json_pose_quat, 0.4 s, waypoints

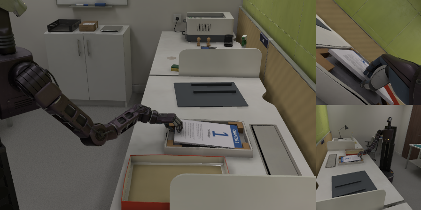R 642 -290 56, 41 -39 -82, 60 -57 57, 16, tips 11 19 105, 18 46 105, 3 49 105, -10 43 101, -23 44 91. Base. Camera -319 -1248 812, 60 68 -42, 75 -66 -1
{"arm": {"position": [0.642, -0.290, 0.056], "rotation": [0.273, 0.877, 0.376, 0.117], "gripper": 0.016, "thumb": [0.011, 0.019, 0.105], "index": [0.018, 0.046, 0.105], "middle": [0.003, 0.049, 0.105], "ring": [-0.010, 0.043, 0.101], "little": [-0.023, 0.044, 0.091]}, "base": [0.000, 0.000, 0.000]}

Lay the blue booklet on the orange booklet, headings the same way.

{"arm": {"position": [0.641, -0.288, 0.041], "rotation": [0.236, 0.888, 0.381, 0.103], "gripper": 0.000, "thumb": [0.013, 0.034, 0.101], "index": [0.018, 0.046, 0.104], "middle": [0.003, 0.045, 0.104], "ring": [-0.010, 0.044, 0.102], "little": [-0.023, 0.045, 0.091]}}
